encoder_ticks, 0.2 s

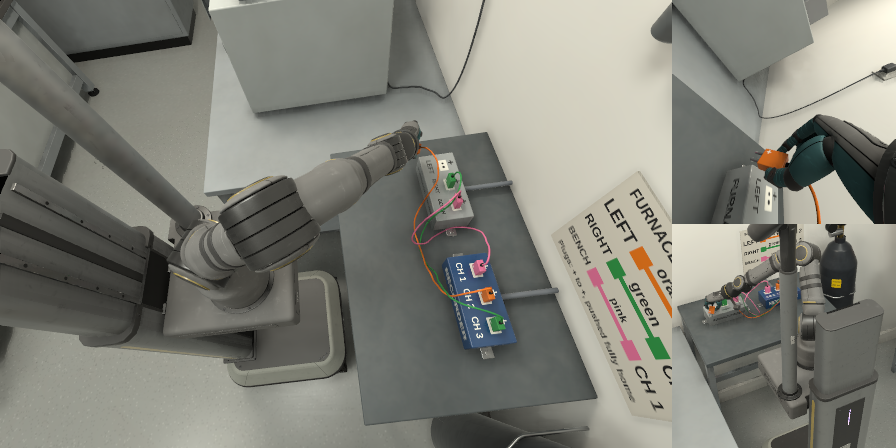R joints 29 38 60 115 9 -4 -72, 498 263 114, 40 11 -91, 35 90 26, 12, tips 13 20 104, 13 54 106, 5 36 57. Torso joints 493. Base. Camera 305 -212 732, -3 43 -90, 99 -10 -8
2376,2475,2733,3357,2156,2001,1231,12,13,20,104,13,54,106,5,36,57,493,0,0,2048

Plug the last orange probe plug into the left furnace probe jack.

2340,2462,2689,3328,2035,2031,1118,0,13,25,104,13,49,105,5,36,57,493,0,0,2048
